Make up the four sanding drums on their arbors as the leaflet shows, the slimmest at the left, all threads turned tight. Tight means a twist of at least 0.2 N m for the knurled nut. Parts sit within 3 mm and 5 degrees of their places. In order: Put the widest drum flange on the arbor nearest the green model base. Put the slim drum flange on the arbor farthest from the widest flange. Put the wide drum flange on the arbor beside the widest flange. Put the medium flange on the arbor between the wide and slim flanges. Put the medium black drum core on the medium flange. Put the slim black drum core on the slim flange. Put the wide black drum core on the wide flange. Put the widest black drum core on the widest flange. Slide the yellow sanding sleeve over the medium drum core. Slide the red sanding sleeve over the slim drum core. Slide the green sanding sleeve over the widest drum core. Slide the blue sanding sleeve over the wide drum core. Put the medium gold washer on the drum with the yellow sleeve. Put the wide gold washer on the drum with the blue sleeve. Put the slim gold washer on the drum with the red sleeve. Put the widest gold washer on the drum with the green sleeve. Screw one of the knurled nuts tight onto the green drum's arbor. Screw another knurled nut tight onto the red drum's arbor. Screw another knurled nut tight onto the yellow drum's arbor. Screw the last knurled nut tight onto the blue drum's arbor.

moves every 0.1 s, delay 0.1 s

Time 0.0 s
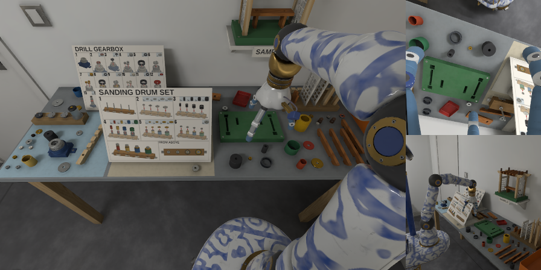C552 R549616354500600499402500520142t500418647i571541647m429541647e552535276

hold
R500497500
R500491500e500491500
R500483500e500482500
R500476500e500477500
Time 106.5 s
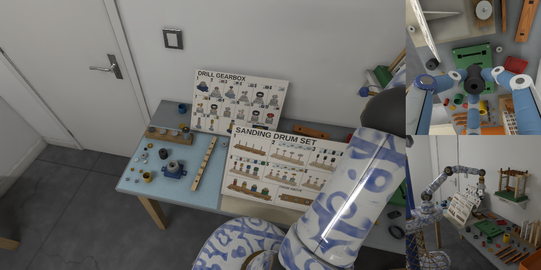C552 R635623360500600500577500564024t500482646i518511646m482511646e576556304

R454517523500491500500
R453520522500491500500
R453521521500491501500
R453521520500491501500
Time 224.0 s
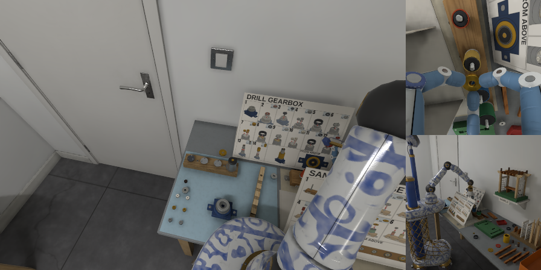C552 R625663341500600501582500557022t500479632i515508632m484509632e573552301

R499511500499500499500
R498520500
R499521500
R500515500
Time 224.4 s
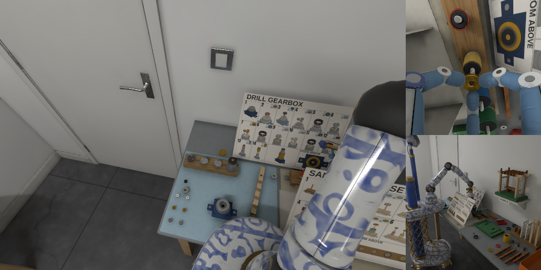C552 R625669341500600499582500557022t500479633i515508632m484508632e574555304

R499512500
R499511500
R500511500
R500510500
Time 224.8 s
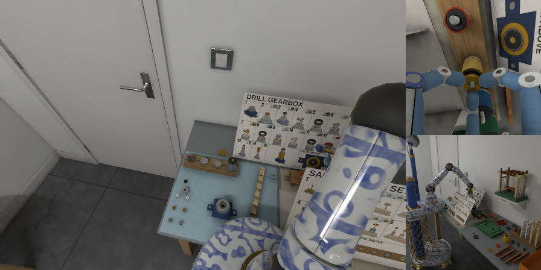C552 R625674341500600499582500557022t500479632i515508632m483508632e575557306

R500506500
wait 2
Rt500502499i499499499m502499499
Rt500500501i499500500m501500500
Rt500499500i501500500m499500500
Rt500498500i502501500m498501500
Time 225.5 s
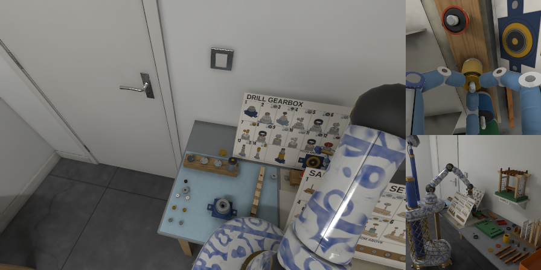C552 R625675341501600500582500557022t500479632i516508632m483508632e576558306

Rt500497500i503502500m497501500
Rt500496500i503502500m497502500
Rt500492500i508505500m492505500
Rt500492501i510506501m491506501
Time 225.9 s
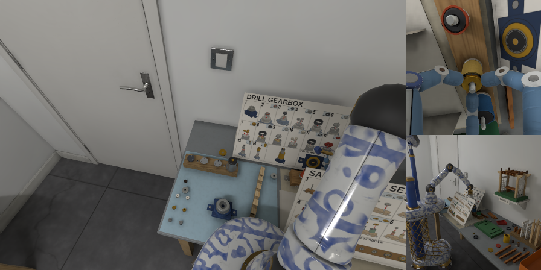C552 R625676341500600500582500557032t500474632i520511632m479510632e576558306

Rt500494501
Rt500497500m497503500
Rm499502500
hold
hold
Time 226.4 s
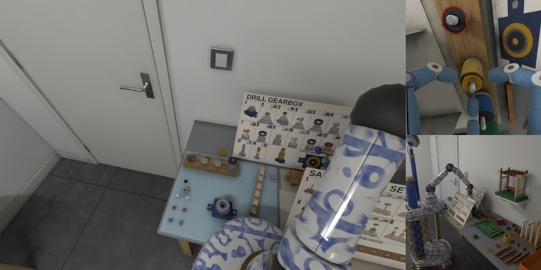C552 R625676341500600500582500557048t500468632i528515633m473516633e576558306

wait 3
R500495500
R500486500
R498476500500498500500
R495467501500493500500
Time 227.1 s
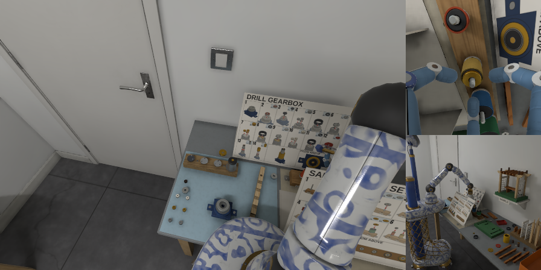C552 R624670341501600500581500558048t500468632i528516633m473516633e574555304

R487466505500489500500
R476473510500486500500
R465482513499483501500
R457491516499481501500
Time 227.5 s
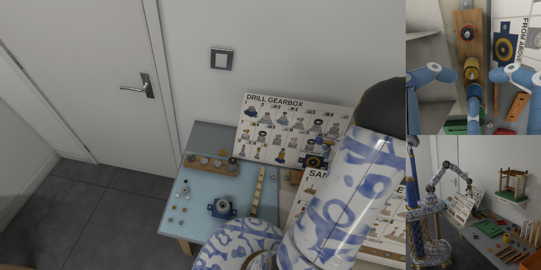C552 R615659344500600500568500573048t500468632i528516633m473516633e567549299

R455497517500481500500
R454500517500481500500
R454500517500482501500
R453500518500481501500
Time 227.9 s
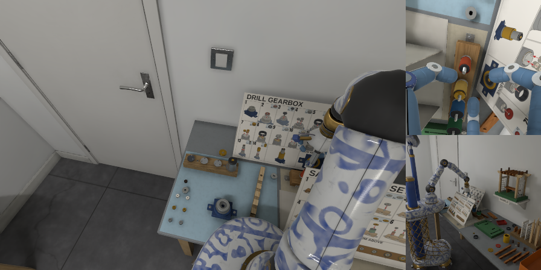C552 R596658351501600500546500589048t500468632i528516633m473516633e560546297

R453500518500481500500
R454501517499481500500
R455501517499482501500
R454501517500482501500
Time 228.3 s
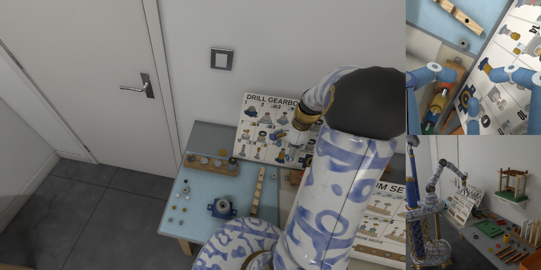C552 R577658358501600499520501598048t500468632i528516633m473516633e554546299

R453500517500481501500
R454500517500481500500
R455500517500481500500
R454501516501481501500
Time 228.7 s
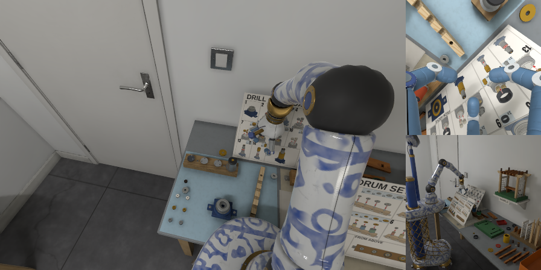C552 R557659365501600499492501600048t500468632i528516633m473516633e548547301

R453501517501481501500
R454500517500482500500
R456500518500482500500
R456502520500481501500
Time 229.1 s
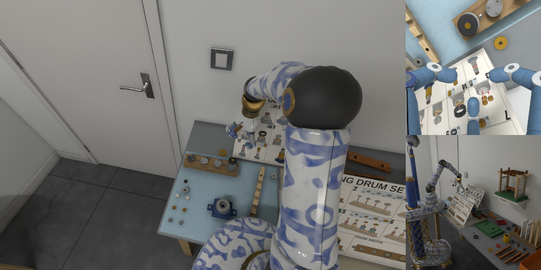C552 R537659372501600499465501594048t500468632i528516633m473516633e542550306

R464503519500484501500e485513515
R474503518501488500500e488512513
R486503513501492500500e494509509
R495501506
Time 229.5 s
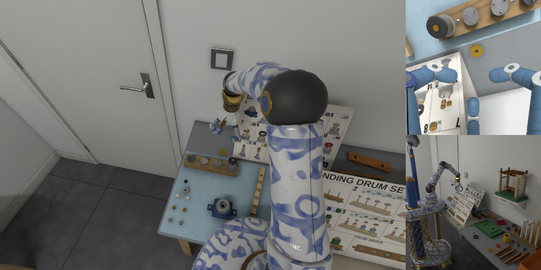C552 R526660380501600500448501585048t500468632i528516633m473516633e538555311

hold
R500499500
hold
R500507500
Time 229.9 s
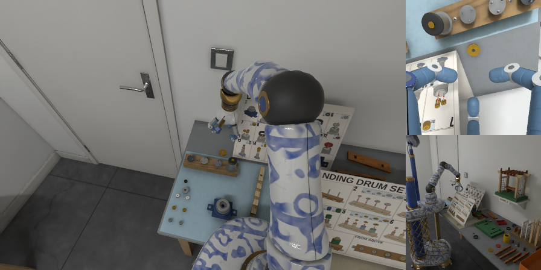C552 R525660380500600500447500585048t500468632i528516633m473516633e537556311

R499520498
R499534498
R499544500
R500550500
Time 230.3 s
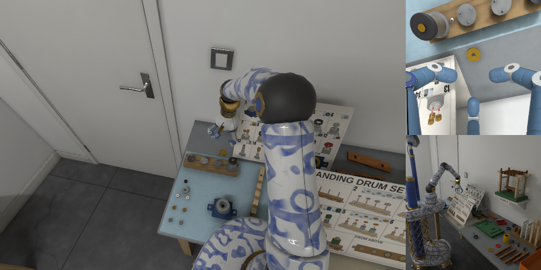C552 R525673380500600500448501585048t500468632i528516633m473516633e537561317

R500551500
R500546500501500501500
R500539500
R500529500
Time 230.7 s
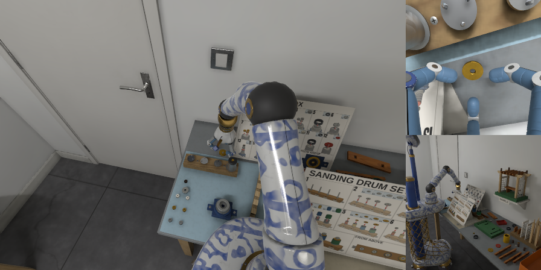C552 R525693380500600500448500585048t500468632i528516633m473516633e536571324

R500519500
R500511500
hold
Ri500501500
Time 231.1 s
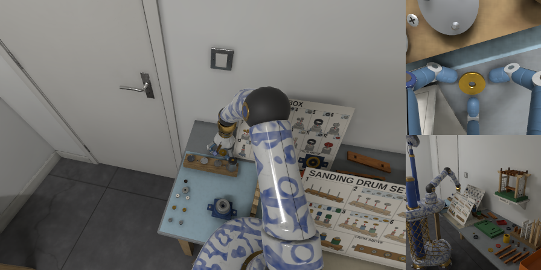C552 R525698380499600500448499585048t500468632i528516632m473516632e535575327

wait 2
R501502499t500505501i496498501m504498501
R500503500
R500503500
Rt500504500i496498500m504497500
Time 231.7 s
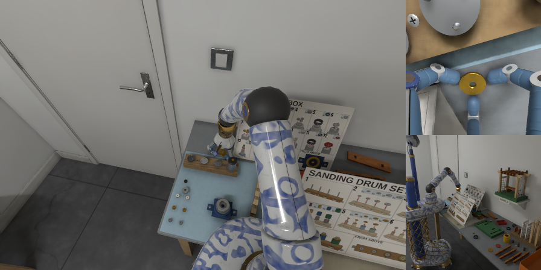C552 R525698380500600500448499585040t500472632i524514632m476514632e535575327

Rt500505500i496498500m504498500
Ri496498500m504498500
Ri496498501m504498501
Rt500498500i499500500m501500500
Rt500500499i497498498m503498498
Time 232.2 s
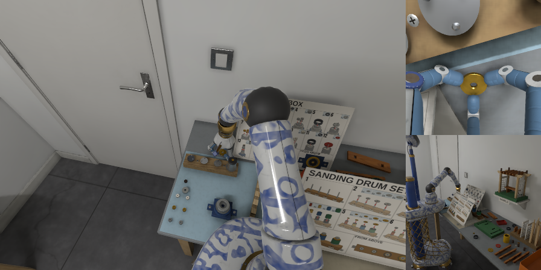C552 R525698380500600500448499585032t500476632i521512632m479512632e535575327

R500499499t500501499i496498498m504498498
R501492499
R501481500i497499499
R500470500t500503499i497498499
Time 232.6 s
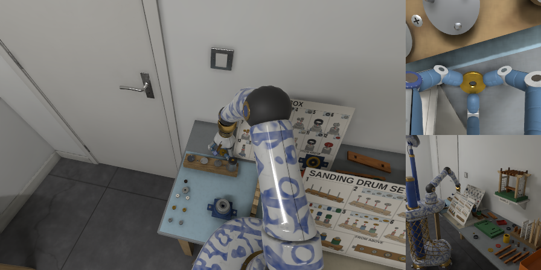C552 R525695380500600500448499585031t500476632i520511632m480511632e536572325

R500456500m503498499
R500447499
R501442499499504500500
R503443498499508500500
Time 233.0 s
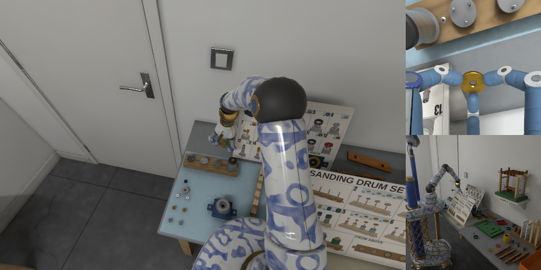C552 R525674380499600501449499586031t500476632i520511632m480511632e537561317

R508447495500511500500m503498498
R515456491500513500500
R525472486499513500500
R533488482499513500500
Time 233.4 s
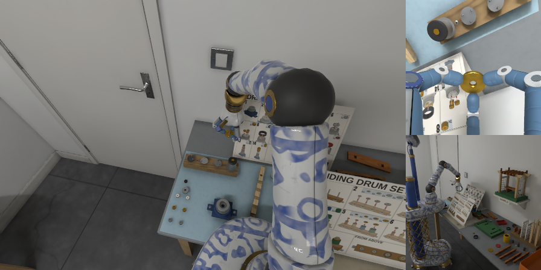C552 R531656376499600501465499594031t500476632i520511632m480511632e540551307

R543497479499514500500
R551500479499515500500
R554502480499516500500
R556502481500516500500
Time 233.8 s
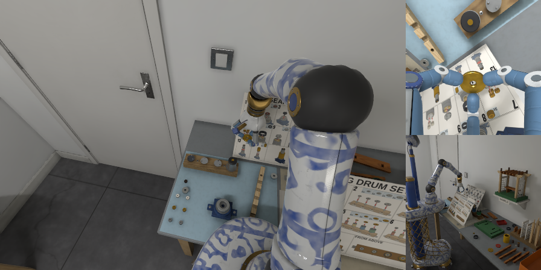C552 R551656368499600501486499599031t500476632i520511632m480511632e547547301

R555502481499516499500
R555501482499516499500
R555502483500516500500
R555502482500516500500
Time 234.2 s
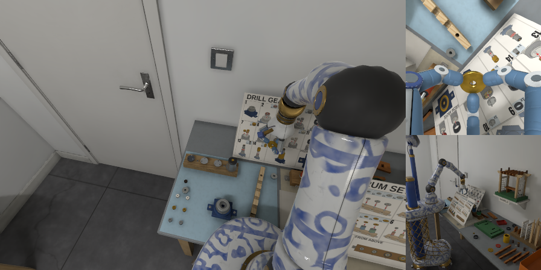C552 R575657360499600501509499600031t500476632i520511632m480511632e554545298

R555502482499517500500
R555502482499517499500
R555502482500516499500
R556501482500516499500
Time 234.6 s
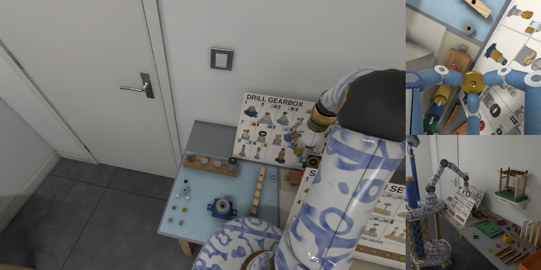C552 R598658353499600500533500594031t500476632i520511632m480511632e562547298

R555501482500516500500e519508505
R555502482500517500500
R554502482500516499500i498497498m503497498
R556502481500516499500
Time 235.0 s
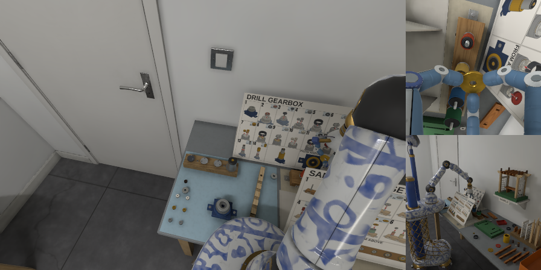C552 R621659346499600500555500584031t500476632i520511632m480511632e572551300

R554502481500516499500
R551503481500516499500
R540503484500512499500
R529502486500509499500
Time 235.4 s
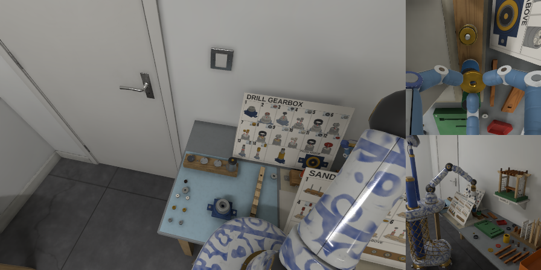C552 R642660338499600500571501570031t500476632i521511632m480510632e582557301

R515501492
hold
hold
hold
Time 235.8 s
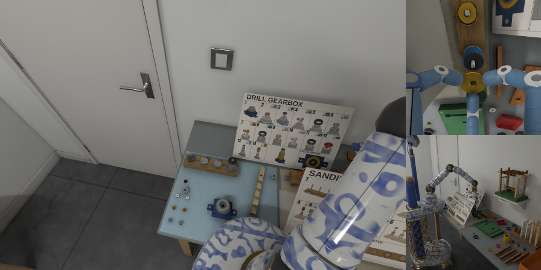C552 R646660336500600500574500567031t500476632i521511632m480510632e584558301

R499513500
R498525500
R498527501
R499521500
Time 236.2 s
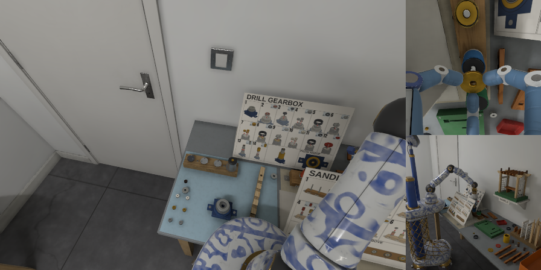C552 R645668336500600500574500567031t500476632i521511632m480510632e586561303

R500516500
R500512500
R500511500
R500511500
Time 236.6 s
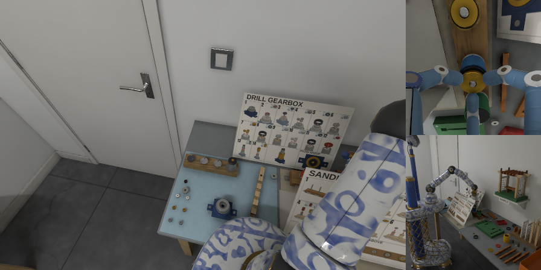C552 R645674336500600500574500567031t500476632i521511632m480510632e588564304

hold
R500502500
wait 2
Rt500501499i499499499m501499499
Rt500500501i499500500m501500500
Rt500499500i501501500m499501500
Rt500498500i502501500m498501500
Rt500497500i503501500m497501500
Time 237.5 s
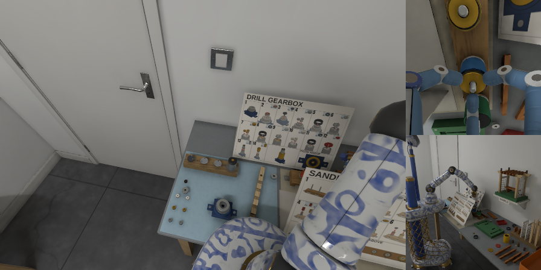C552 R645676336500600500574500567032t500475632i521511631m480511632e588564305

Rt500497500i503502500m497502500
Rt500495500i505503500m494504500
Ri504503501m495504501
Rt500497501i503503501
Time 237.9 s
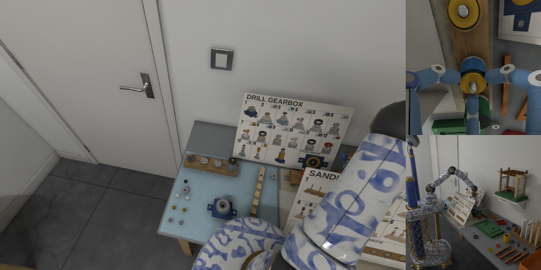C552 R645676336500600500574500567042t500471632i525513632m475513632e588565305

hold
R500495500
R500486500
R500473500
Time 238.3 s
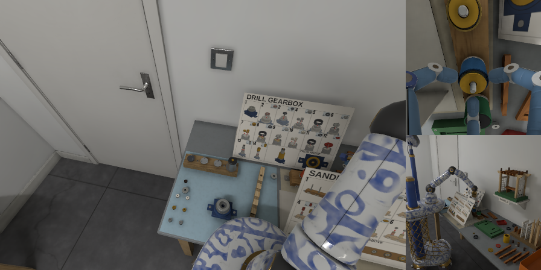C552 R645675336500600500574500567047t500469633i527515632m473515633e587563304

R500461500501500500500
R500452500502499500500
R501447501502498500500
R501446502502498500500
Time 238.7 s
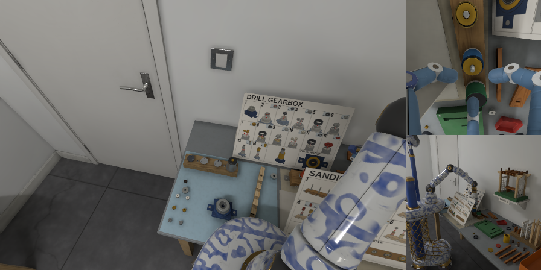C552 R645657337501600502573498568047t500469633i527515632m473515633e583555298

R501445503502498500500
R501446503501498500500
R502446503501498500500
R502454503502498500500
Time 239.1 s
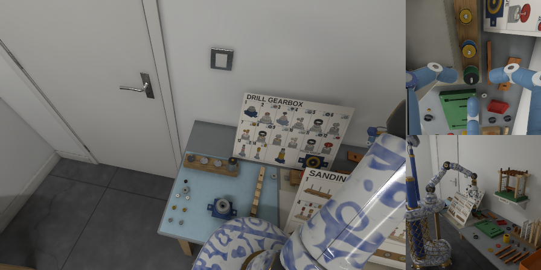C552 R646634338501600505571496570047t500469633i527515632m473515633e579549293

R501465501
R500478501501499500500
R500490501500499500500
hold
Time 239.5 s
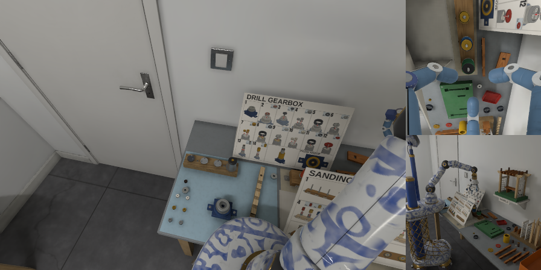C552 R646621339501600507570494571047t500469633i527515632m473515633e578548291

hold
hold
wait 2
B500498500
B499495500
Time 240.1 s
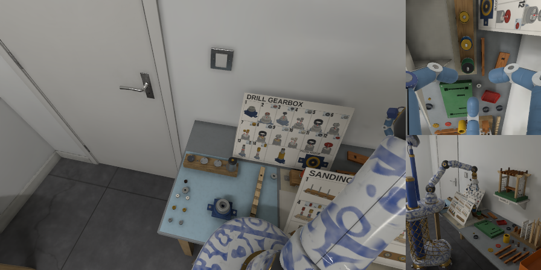C552 R646621339501600507569494572047t500469633i527515632m473515633e578548291

B498491500
B497488500
B496484500
B496480499
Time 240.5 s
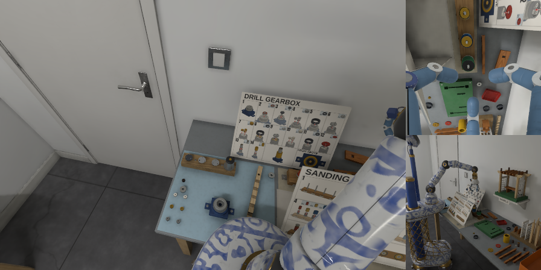C552 R646621339501600507569494572047t500469633i527515632m473515633e579548290

B495476499
B494473500
B493470500
B493467499
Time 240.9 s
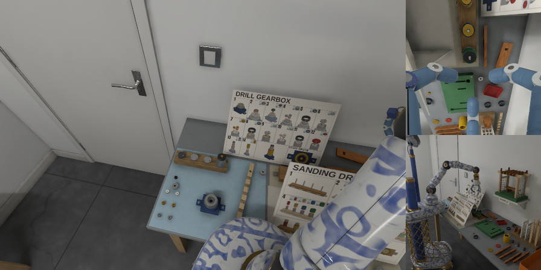C552 R646621339501600507569494572047t500469633i527515632m473515633e580548290

B492464499
B491461499
B491458499
B491456499
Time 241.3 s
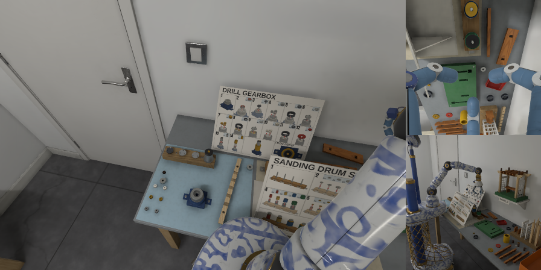C552 R646621339501600507569494572047t500469633i527515632m473515633e580548290

B490453500
B489453500
B489451499
B489450499
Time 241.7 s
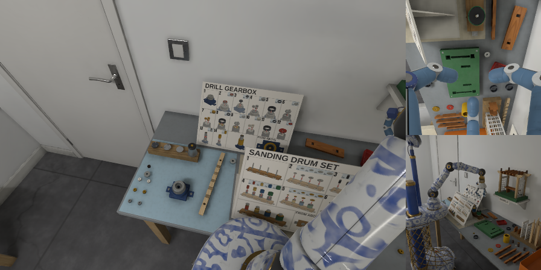C552 R646621339501600507569494572047t500469633i527515632m473515633e580548290

B489448499
B488448499
B488447499
B488446499
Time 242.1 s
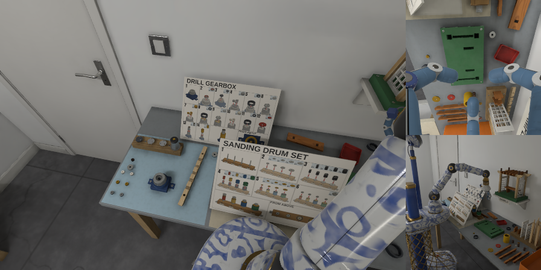C552 R646621339501600507569494572047t500469633i527515632m473515633e581548289

B489446499
B489447499
B488447499
B488447499
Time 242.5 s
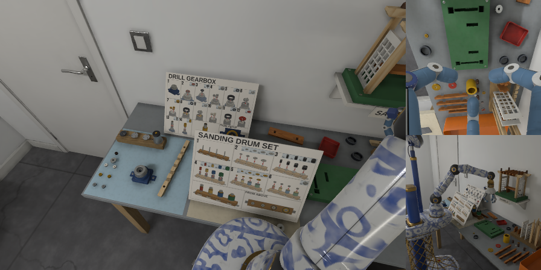C552 R646621339501600507569494572047t500469633i527515632m473515633e581548289

B489449499
B489450499
B489453499
B490453500
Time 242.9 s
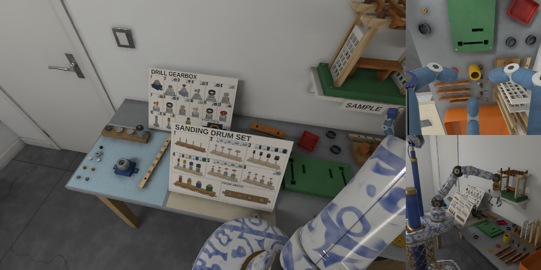C552 R646621339501600507569494572047t500469633i527515632m473515633e580548289

B491456499
B491458499
B491461499
B492463500
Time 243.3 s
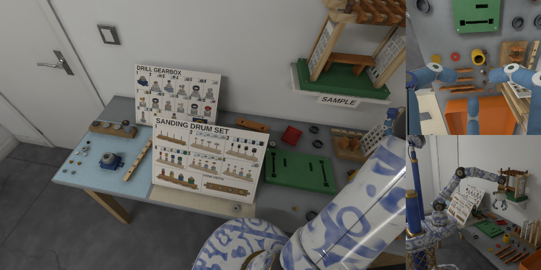C552 R646621339501600507569494572047t500469633i527515632m473515633e580548290

B493467500
B493469499
B494473499
B495476500
